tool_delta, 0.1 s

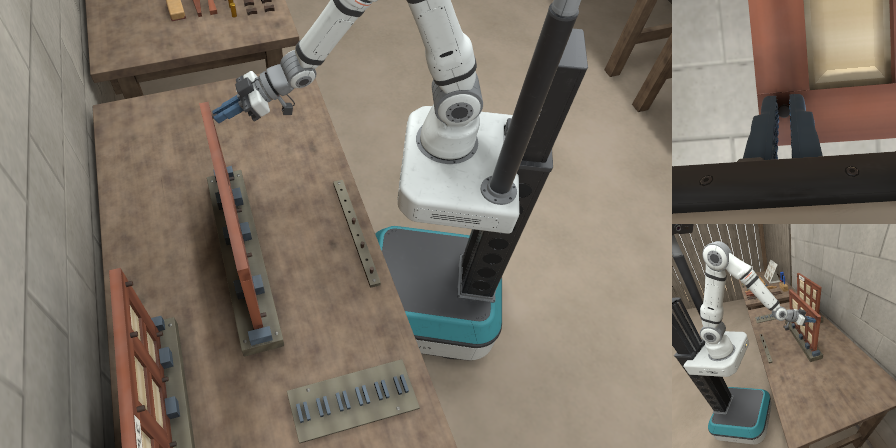R -287 1023 1025, -87 42 -24, 27 0 -96, 9. Base. Camera 1334, 0 82 57, 100 0 0

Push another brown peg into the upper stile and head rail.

R501500499500500500511
